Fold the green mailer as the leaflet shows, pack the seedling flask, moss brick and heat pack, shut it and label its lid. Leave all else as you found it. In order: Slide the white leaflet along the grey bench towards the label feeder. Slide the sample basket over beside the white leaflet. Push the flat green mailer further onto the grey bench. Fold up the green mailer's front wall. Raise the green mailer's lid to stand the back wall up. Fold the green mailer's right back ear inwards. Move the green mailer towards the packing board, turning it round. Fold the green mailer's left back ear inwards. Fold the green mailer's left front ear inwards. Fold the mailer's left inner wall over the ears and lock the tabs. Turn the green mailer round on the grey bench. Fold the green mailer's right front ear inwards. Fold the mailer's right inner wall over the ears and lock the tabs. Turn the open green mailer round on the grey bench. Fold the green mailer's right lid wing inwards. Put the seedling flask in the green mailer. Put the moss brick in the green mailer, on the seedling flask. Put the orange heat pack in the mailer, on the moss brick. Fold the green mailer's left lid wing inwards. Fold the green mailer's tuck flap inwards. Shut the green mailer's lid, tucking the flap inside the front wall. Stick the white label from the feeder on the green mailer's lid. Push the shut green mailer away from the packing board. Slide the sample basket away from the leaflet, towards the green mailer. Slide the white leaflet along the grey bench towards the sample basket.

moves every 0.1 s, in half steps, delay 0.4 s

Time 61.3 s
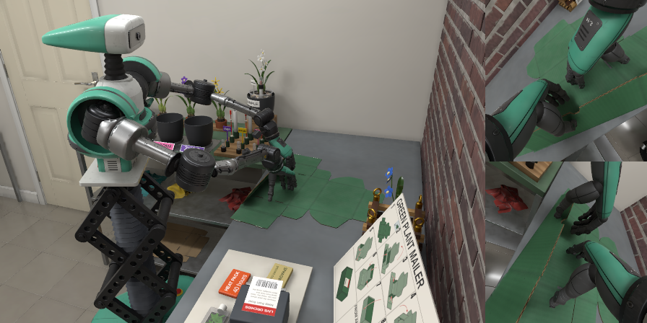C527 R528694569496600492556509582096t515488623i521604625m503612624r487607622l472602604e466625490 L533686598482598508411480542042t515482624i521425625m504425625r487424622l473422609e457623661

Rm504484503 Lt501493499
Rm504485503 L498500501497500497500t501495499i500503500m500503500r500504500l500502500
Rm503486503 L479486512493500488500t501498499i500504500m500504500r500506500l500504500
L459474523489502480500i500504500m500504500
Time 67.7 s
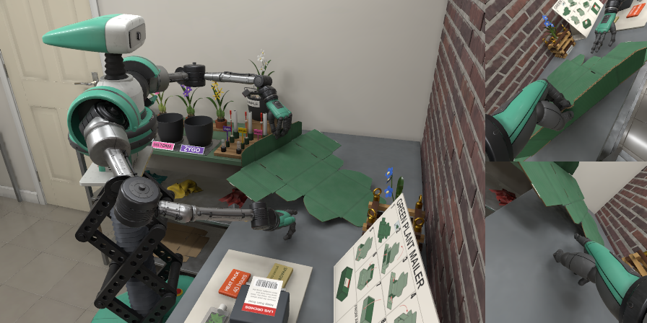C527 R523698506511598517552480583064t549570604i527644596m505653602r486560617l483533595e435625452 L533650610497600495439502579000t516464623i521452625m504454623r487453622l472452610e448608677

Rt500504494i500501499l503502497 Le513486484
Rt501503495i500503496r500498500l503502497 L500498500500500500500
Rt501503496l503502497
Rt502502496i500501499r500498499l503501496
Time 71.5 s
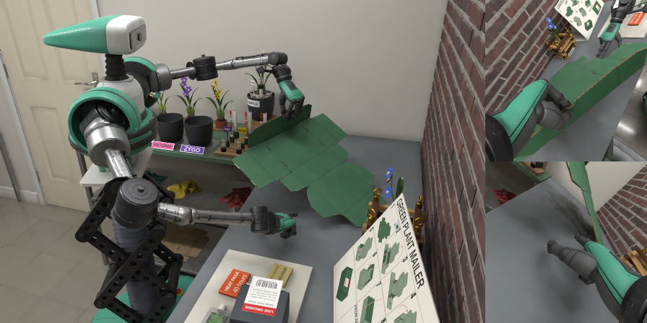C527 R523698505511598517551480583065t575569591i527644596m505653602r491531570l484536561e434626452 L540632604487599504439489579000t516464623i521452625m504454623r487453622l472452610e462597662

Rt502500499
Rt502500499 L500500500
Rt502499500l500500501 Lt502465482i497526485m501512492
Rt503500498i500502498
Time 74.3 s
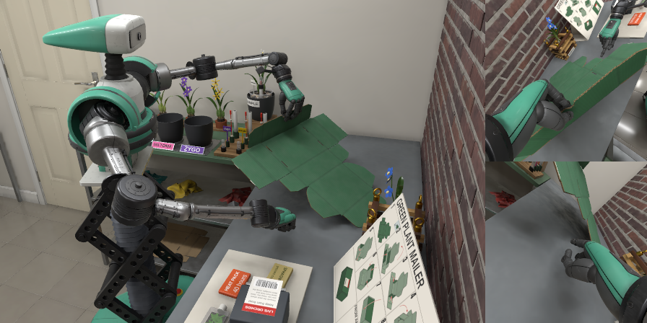C527 R523693505511598517551480583000t533578595i525631610m506541581r490537560l478537555e434623451 L540632604487599504439489579000t515464623i521452625m504454623r487453622l472452610e462597662

Ri501506494m501510509
Ri500506494m500511509
Ri500506494m499512508
Ri500505494m499513507
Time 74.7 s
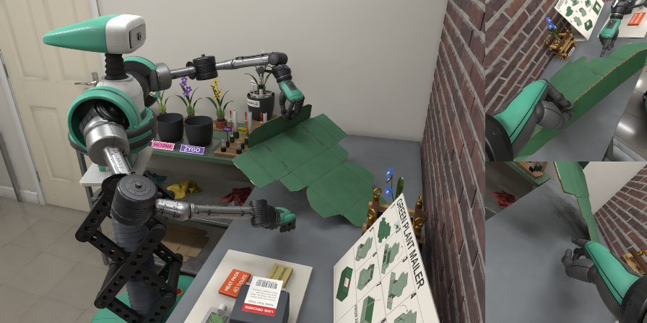C527 R523693505511598517551480583000t533578595i526635606m505551597r490537560l478537555e434623451 L540632604487599504439489579000t515465623i521452625m504454623r487453622l472452610e462597662

Ri501504495m499492502
Ri501504495m500498504
Rm500512505
Rm500515506
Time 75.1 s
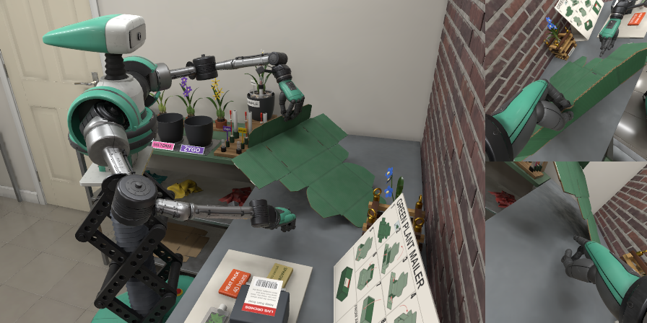C527 R523693505511598517551480583010t533578595i526641600m505565609r490537560l478537555e434623451 L540632604487599504439489579000t515465623i521452625m504454623r487453622l472452610e462597662

Ri500501499m500516505
Rm500516503
Rm500517502
Rm500517501
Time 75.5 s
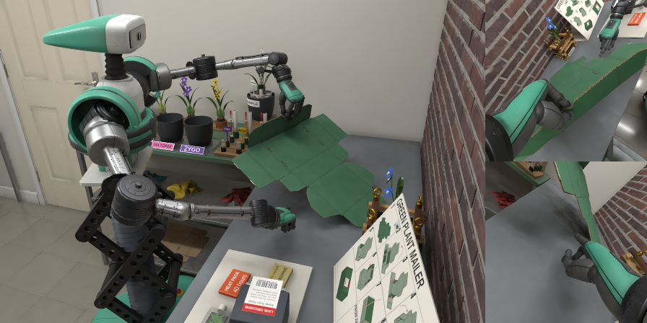C527 R523693505511598517551480583015t533578595i527645596m505572615r490537560l478537555e434623451 L540632604487599504439489579000t515465623i521452625m504454623r487453622l472452610e462597662

Rm500517499
Rm500518498 Lm501513491
Rm500518497
Rm500517496
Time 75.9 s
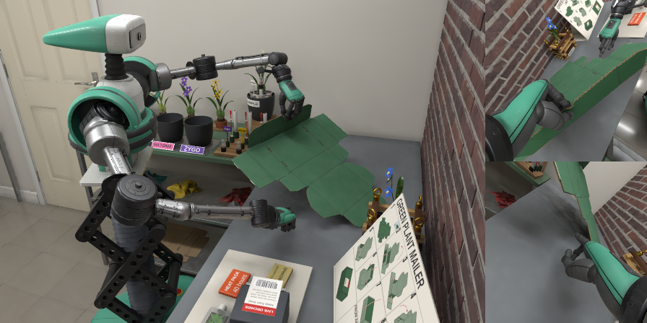C527 R523693505511598517551480583024t533578595i527645595m504589619r490537560l478537555e434623451 L540632604487599504439489579000t515465623i521452625m504454623r487453622l472452610e462597662

Rm500513496
Rm500510497
R507520515503500497500m500507499
R518550537506502495500m500506499
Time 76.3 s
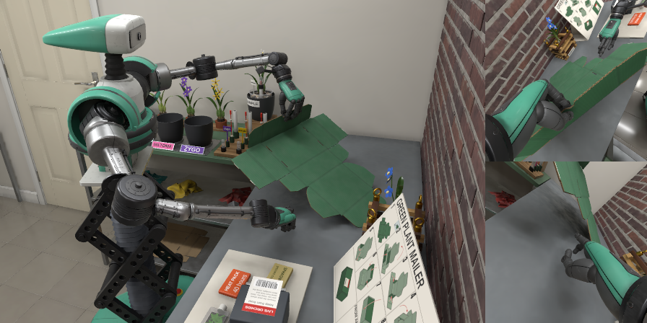C527 R523693505511598517551480583037t533578595i527645595m504615618r490537560l478537555e434623451 L540632604487599504439489579000t515465623i521452625m505454623r487453622l472452610e462597662

R531558554509502495500m500506499
R541542560509502495500m500506499
R549520560506502495500m500505499
R551508559506502495500m500505498
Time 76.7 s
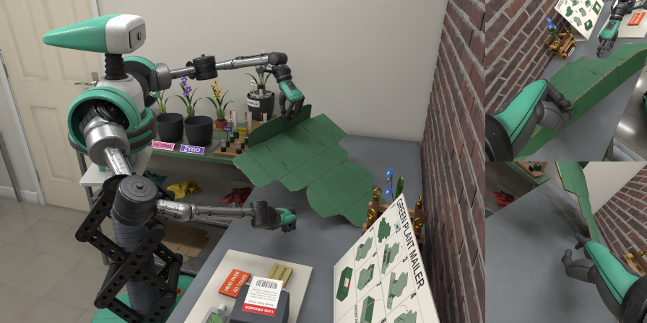C527 R524696507512598519551478583044t533578595i527645595m504628614r490537560l478537555e434624451 L540632604488599504439489579000t515465623i521452625m505454623r487453622l472452610e462597662

R555500558506502495500m500506498
R554498557506500495500m500505498e546512556 L497500500
R541498541505500496500m500505498 L488526510496500495500
R522496518505500496500m500505497 L473564524491500492500
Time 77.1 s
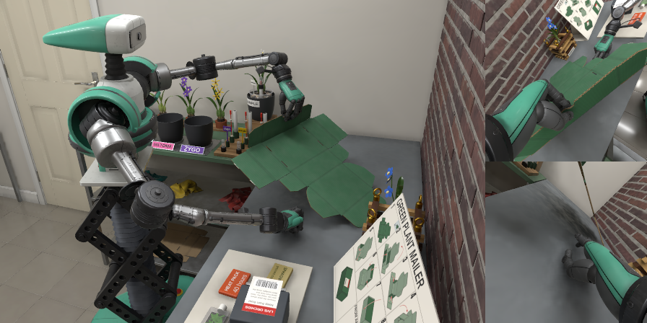C527 R533704519515596524552472581047t533578595i527645595m504635613r491537560l478537555e441633461 L540632604487599504439489579000t515465623i521452625m505454623r487453622l472452610e462597662

R510496502505500496500m500505497 L462592536487500487500
R507494499505500493500m500505497 L456596538486502486500
R507496499506500495500m501505497 L458598537485502484500
R507498499505500496500m501505496 L461600534485500484500
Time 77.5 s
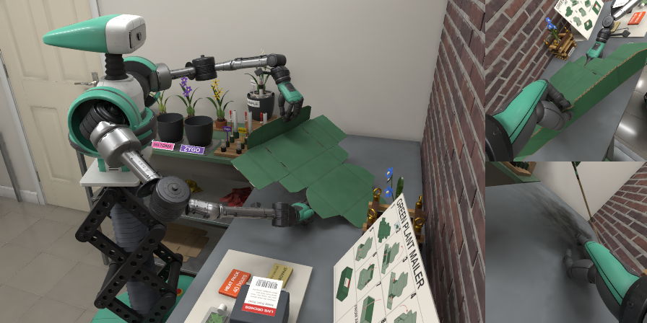C527 R543704529517594528551467579051t533578595i527645595m504643610r491537560l478537555e450636472 L539635605489599502439492579000t515465623i521452625m505454623r487453622l472452610e461598664

R506498501503500497500m501506495 L464602532485500484500
Rm500507493 L466602531485500484500
Rm499507492 L469598528485500484500e448528525
R499498498m498504494 L469594525487500485500
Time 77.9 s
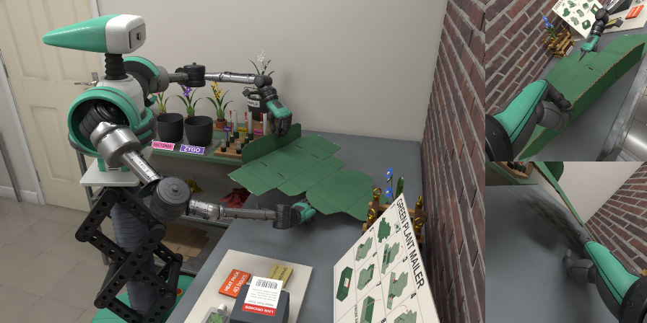C527 R545703529520593532550462578054t533578595i527645595m505649606r491537560l478537555e450638474 L531655612500600492439506579000t516465624i521452625m505455623r487453622l472452610e448609676

Rm497505492 L478574518490500488500
Rm498501497 L489552509492500491500
Rm499497503 L498526501
Rm501491511
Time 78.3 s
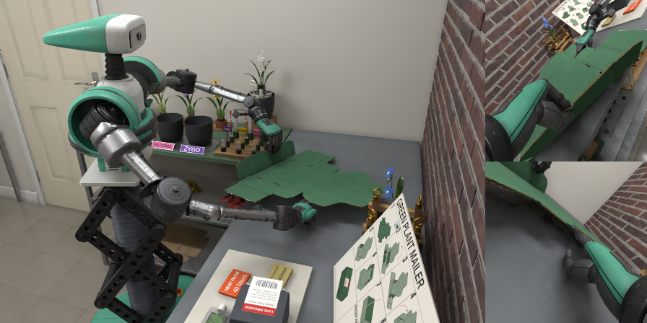C527 R545702529521592532549461578058t533578595i527645595m505657597r491537560l478537555e450639474 L525675617511598481440522577000t516465624i521453625m505455622r487453622l472452610e436616683

Rm503490512 L500512500
Rm504493509
Rm504494507
Rm502498503
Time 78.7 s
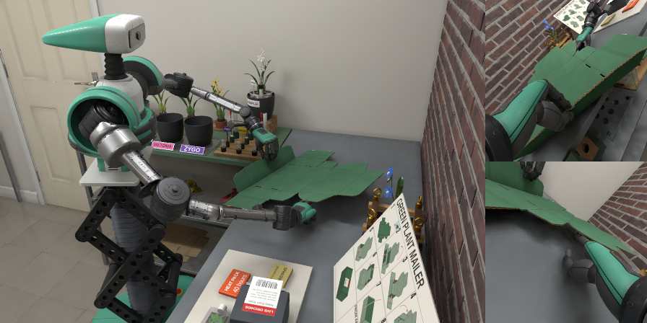C527 R545702529521592532549461578059t533578595i527645595m502658595r491537560l478537555e450638474 L523683619517596477442529576000t516466624i521453624m505455622r487453622l472452610e431621684

Ri500503496m499504496 Lt501464482m501511493
R504500502i500505493m498506494
Ri501504493m498505494
Ri501504493
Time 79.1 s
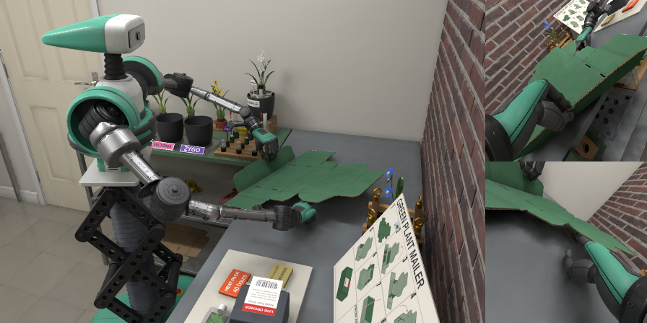C527 R545702529521592533549461578053t533578595i527645595m507647608r491537560l478537555e450638474 L523683619517596477442529576000t516466624i521453624m505455622r487453622l472452610e431621684

Ri501503494
R503502500i501504493
hold
Ri500503495 Lt499478492i498513494m501507496
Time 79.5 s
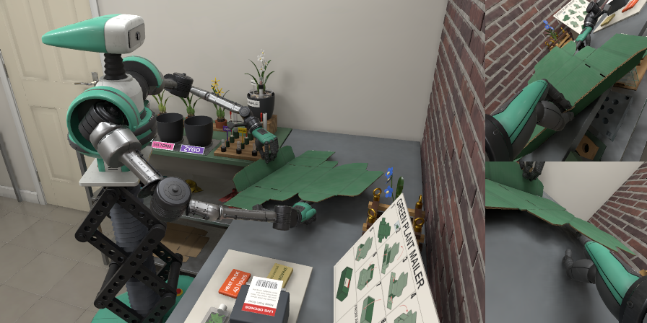C527 R545702529521592533549461578058t533578595i527649590m505653603r491537560l478537555e450638475 L523683619517596477442529576000t515466624i521453624m504455622r487453622l472452610e431621684

R503500500i499501499 Lt500494498i500504498m500502499
Ri499498504 Lt500501500i499500500m500499500r500499500l500499500
Ri498493510 Li499498500m500498500r500498500l500498500
Ri498490514 Lt499500500i500496501m500497501r500497500l500497500
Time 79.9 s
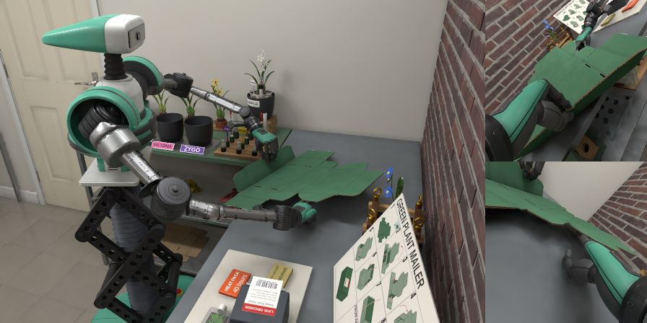C527 R545702529521592533549461578059t533578595i528651587m505653602r491537560l478537555e450639475 L523683619517596477442529576000t515466624i521453624m504455622r487453622l472452610e431621684

Ri499493509 Lt500501499i500497500m500497500r500497500l500497500
Ri501500500m499500500 Lt499504499i500489500m500489501r501495499l500492500
Ri501503496 Lt499509499i501477499m500485502r500484501l499482501
Ri501504495m498500500 Lt499514500i500475498m500482502r500480501l500480500
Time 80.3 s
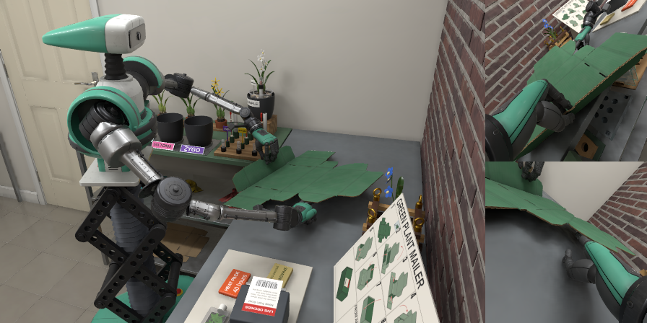C527 R545703529521592533549461578057t533578595i526646594m505653602r491537560l478537555e450639475 L523685619516596477442528576001t516469624i521453625m504454622r487452622l472450610e431621684

Ri501503496 Lt500515501i500478500m500482502r500480500l499481500
Ri501503496 L502498496505496503500t501514500i499483501m500482501r500482499l500483500
Rm501500500 L508496488513488513500t501514500i500484501m500481501r500481499l501481499
Rm503500501 L513492481520480518500t500518500i500484501m500479501r500484501l501482496
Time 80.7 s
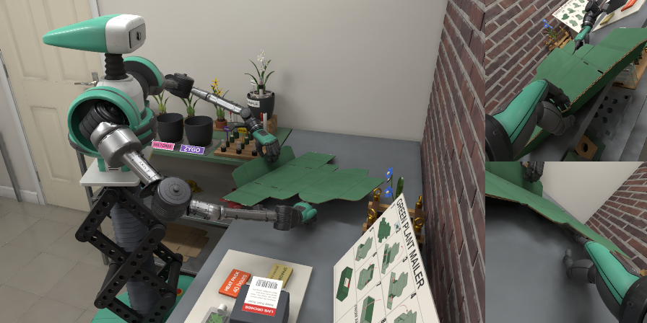C527 R546702529521592533549461578055t533578595i526642599m504653602r491537560l478537555e450638475 L523685619516596477442528576021t515476624i521438624m504442623r488440622l471437610e432621684

Rm504500501 L516492479522476521500i500483501m500483502r500483500l501484494
L515496480523476522500t500511500i500484499m500481500r500481499l500486494
Rm502499501 L515506483523478522500t500508499m500486499r500485499
Rm499504495 L513520487518482516500i500495499l500496498
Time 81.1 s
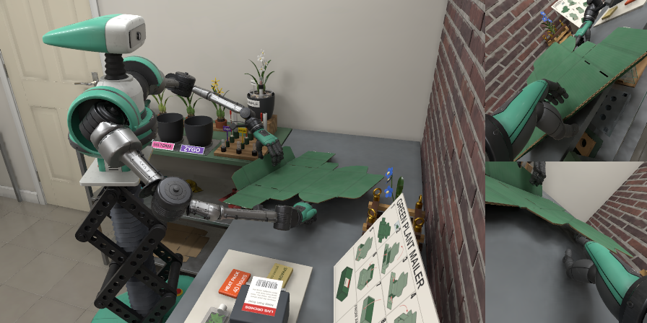C527 R545702529521592532549461578055t533578595i527643597m503653602r491537560l478537555e450638475 L524685618512598483436521574063t516494624i521414625m504418625r488415622l472412609e434620684

Rm496505492 L506536492512490508500t500504498
Rm494505492 L502544499t500502500
Ri500502497m494505492 L500538500
Ri500503496 L498532501t500499500
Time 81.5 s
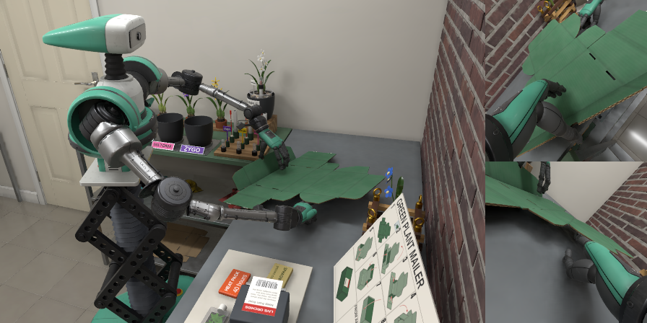C527 R546703529521592533550461578055t533578595i527644597m507653603r491537560l478537555e450638475 L527685615498600500424499565096t515510624i521396625m504396626r487394622l472396603e442616679

Ri500505493m502502498 L497536503t499499501
Rm506501499 L497536503t499498501e505506493
Ri500505493m510499501 L497530503m500499501
Rm503496505 L497526503502500506500t499498501
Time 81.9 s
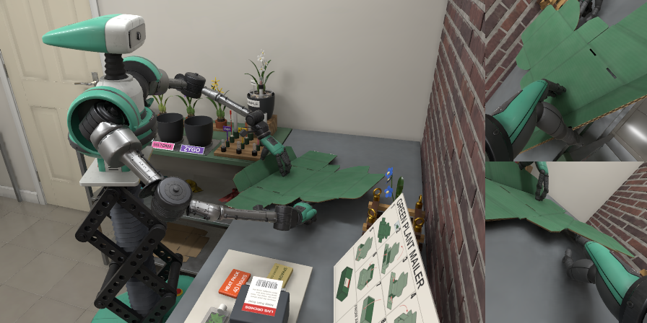C527 R545703529521592532549461578057t533578595i527643598m500658596r491537560l478537555e450638475 L528692614497600503422496562096t516513622i521396625m504394625r487393622l472396602e446619676

Ri500505493m499495506 Lt499497501m500500502
Ri501505493m497496505 Lt499496501
Rm498498503
Ri502504493 Lt502484502
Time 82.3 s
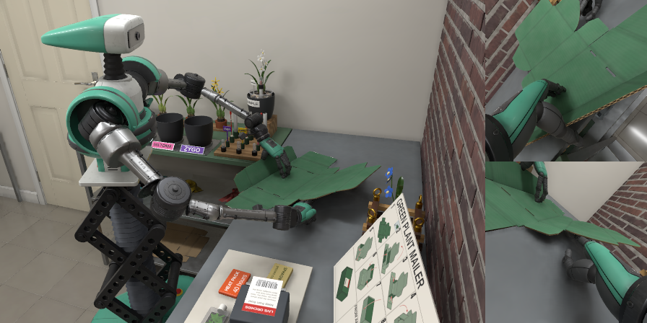C527 R545702529521592532549462578058t533578595i527644596m508658596r491537560l478537555e451638475 L528694614500600502422498562096t515514622i521396625m504393624r487393622l472396602e446619675

Ri502504493 Lt504474503
Ri502504493 Lt505460502
Lt504463499
L497524503t503464496
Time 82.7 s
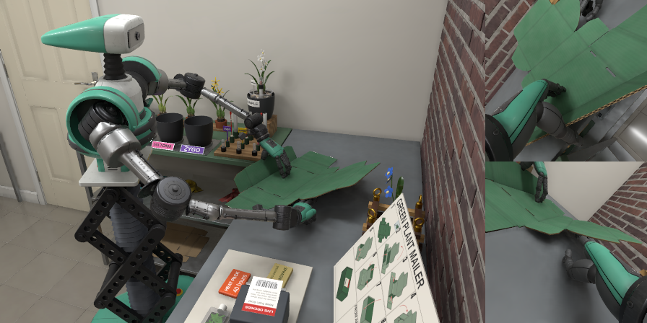C527 R545702529521592532550462578057t533578595i527646594m505654602r491537560l478537555e451638475 L528694614500600501422499562096t515512623i521396625m504394625r487393622l472396602e445619675

Lt504466491m500500502
Lt503470489
Lt503471489
Ri504504493 Lt502478491
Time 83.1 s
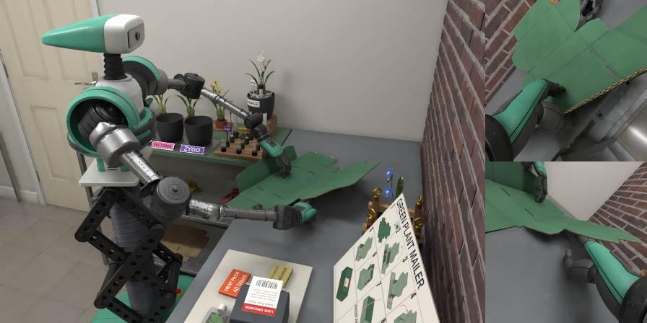C527 R545702529521592532550462578057t533578595i527647593m505654602r491537560l478537555e451638475 L528694614500600501422500562062t520472625i521396625m504394625r487393622l472396602e445619676

Ri506504493
Ri507504493
Ri508504493
Ri508504493
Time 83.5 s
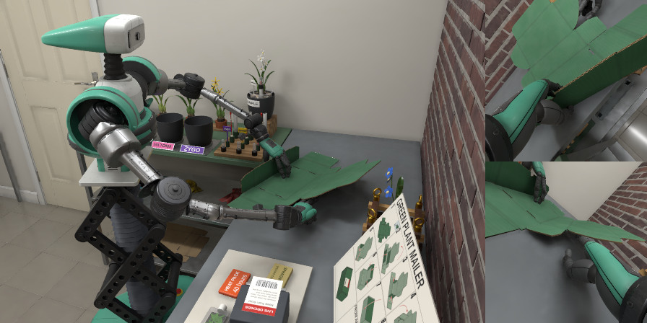C527 R545702529521592532550461577057t533578595i526647593m505654602r491537560l478537555e451638475 L528694614501600501422500562046t522451621i521395624m505384623r487393622l472396602e445620676

Ri506504493
Ri504503494
Ri500501498
Ri498500501
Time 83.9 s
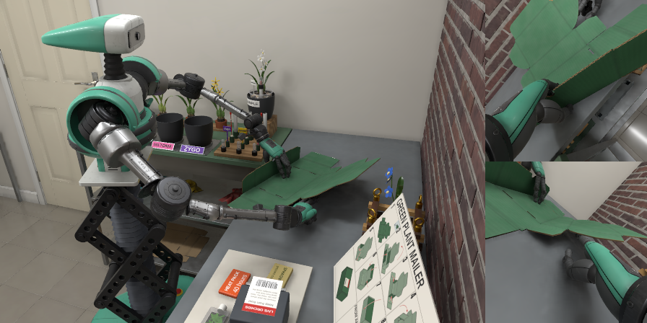C527 R545702529521592532550461577058t533578595i529648591m505654602r491537560l478537555e451638475 L528694614501600501422500562046t522450621i521395624m505384623r487393622l472396602e445620676

Ri496500500
Ri497501499
Ri498498502
R510490515505498496500i501497504
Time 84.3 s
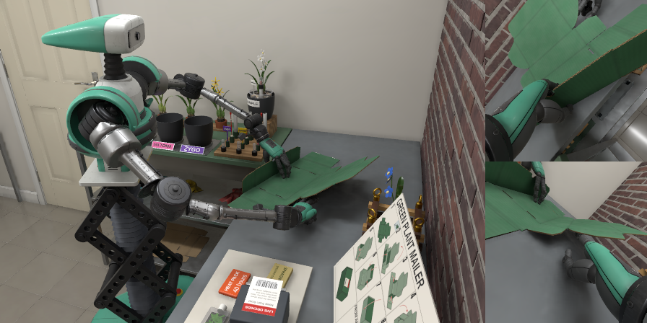C527 R545702529521592532550461577058t533578595i529648591m505654602r491537560l478537555e451638475 L528694614501600501422500562046t522450621i521395624m505384623r487393622l472396602e445620676

R519478536511496494500i505500499
R532472552i509504493
R540470558500496500500i511504494 Lt496520505
R526464564489494506500i510504493 Lt495522504
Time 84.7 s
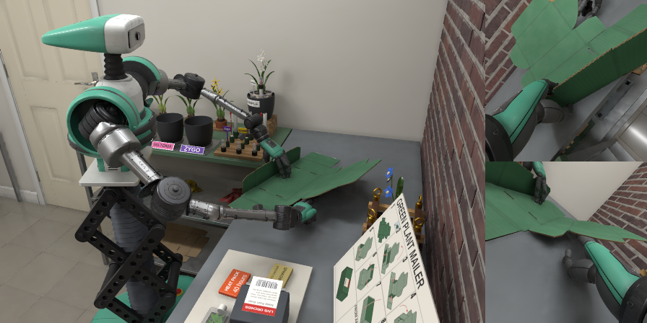C527 R545702529521592533550461578057t533578595i523645595m505654602r491537560l478537555e451638475 L528694614501600501422500562045t522449621i521394624m504383623r487393622l472396602e445620676

R502460566482492510500i505504493 Lt496518502
R481460565476492512500i499505493 Lt497513501m501508503
R468464565473492514500i494505493e528440490 Lt499504500i500498499
R462474567473494514500i492505493e530440499 Lt501498501
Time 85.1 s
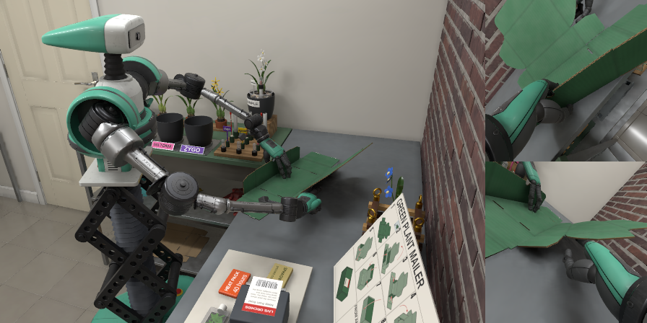C527 R551697539522591536547458577055t533578595i531643597m505654602r491537560l478537555e455638481 L528694614501600501422500562051t520455623i521395624m504383623r487393622l472396602e445620676

R459486567475494513500i494505493e530448512 Lt502489499
R463502562475490513500i501505493 Lt503481497
R468514552476484512500i510504493 Lt504477494
R473522540480486511500i514503494 Lt501495499
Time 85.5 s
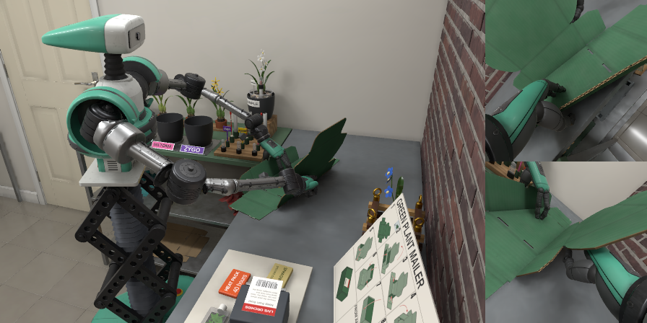C527 R547690551511597521547476585056t533578595i524645596m505654602r491537560l478537555e461629481 L529694614500600501422500562065t517470624i520396625m504384624r487393622l472396602e445620675

R477524529485492507500i514502496 Lt500505501
R482526520488498504500i514501496 Lt498512501m500510503
R487526513i510499499 Lt498513501
R494518508i504497504 Lt499506501i501497499m500509503
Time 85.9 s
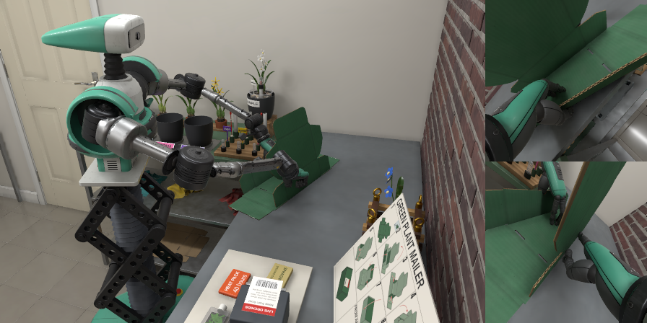C527 R540690560504600507543492590058t533578595i521649589m504654602r491537560l478537555e466621486 L528694614500600501422500562050t519455623i520396625m504384623r487393622l472396602e445620675

Ri497495509 Lt500500501m501508503
Ri491493511
R498510501i487489514 Lt501497500
Ri487488514 Lt501493499i500499500m501509503
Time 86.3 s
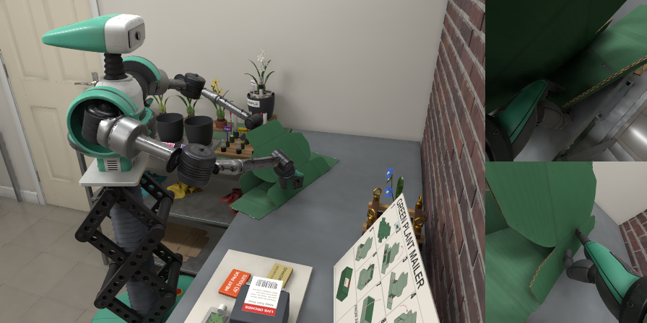C527 R536694564500600501542499591059t533578595i534651585m504654602r491537560l478537555e467621489 L529694614500600501422500562060t518466624i520396625m503384623r487393622l472396602e445620675

R505504496i493487514 Lt501490497
R516490485497496503500i503487513 Lt501493498
R527480467498496501500i512490509 Lt500498499
R531480443502498499500i513498502 Lt499503499
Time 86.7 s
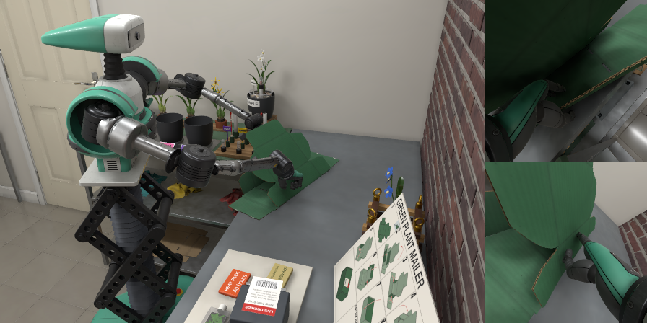C527 R536694564501600501541498591056t533579594i521645594m504654602r491537560l478537555e467622489 L528694614500600501422499562060t518464624i521395624m504383623r487393622l472396602e446620675

R524490429503500497500i514507491 Lt499506499i500501500
R511504419502504499500i514511487 Lt499507500
R495516421498508501500i509511486e475498448 Lt500505502m500508503
R483522426495512504500i500510487e477492447 Lt500502503
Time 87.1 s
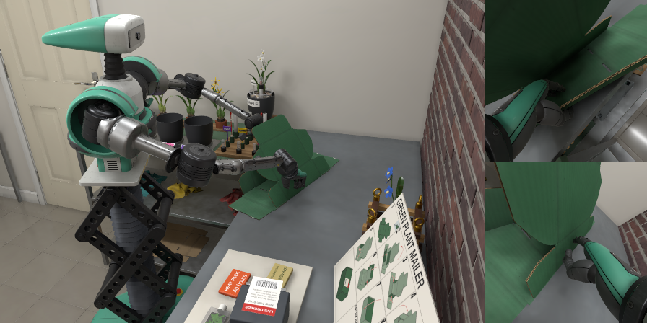C527 R539691560500600501540499592050t533578595i524633607m504654602r491537560l478537555e467621489 L528694614500600501422500562053t519457622i521394624m504384623r487393622l472396602e445620675

R474526431491514505500i488507491e475490448
R471528430489514506500i486500502e474490452
R475524441491512505500i492495508 Li501500500m501510503
R488514466i499493509 Lt500497499
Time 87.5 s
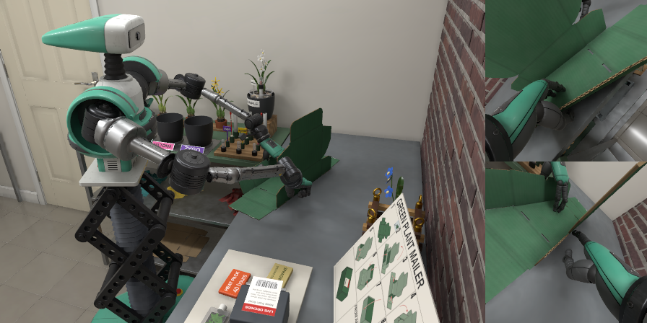C527 R540692544501600502543498590057t533578595i537646592m504654602r491537560l478537555e464622481 L528694614500600501422500562060t518464623i521395624m504384623r487393622l472396602e445620675

Ri502496506 Lt501494497
R503502500498500501500i502498502 Lt501493497
Lt500495497
Ri501500499 Lt500496497
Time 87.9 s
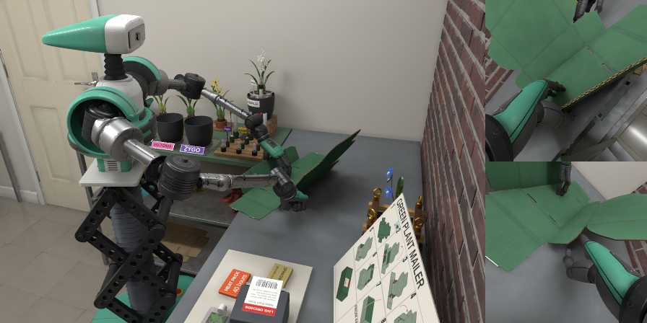C527 R534697531498600496551504586057t533578595i524647593m504654602r491537560l478537555e459620471 L528694614500600501422499562060t518464625i521395624m504384623r487393622l472396602e446620675

R502500499i501504495 Lt500499498
R490498485495504504500 Lt499502500
R475496469491506508500 Lt499504502
R461490480492510506500i500501499 Lt499506504
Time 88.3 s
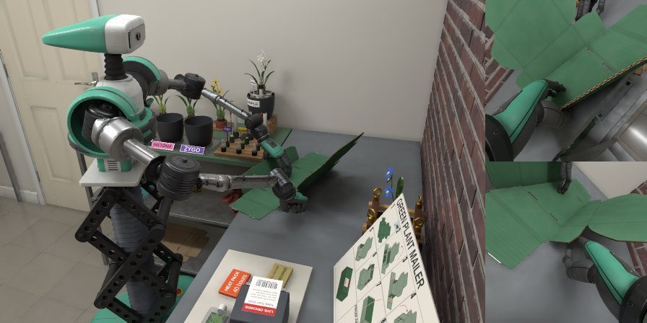C527 R534697531497600495551505586054t533578595i526642600m504654602r491537560l478537555e458620470 L529694614500600501422500562053t519457621i521395624m504384623r487393622l472396602e445620675

R454484507497512503500 Lt499506504
R453478531500514500500 Lt500503502m500509503
R454478538501514502500i500501499
R454478545503514500500i501503495 Lt501499500
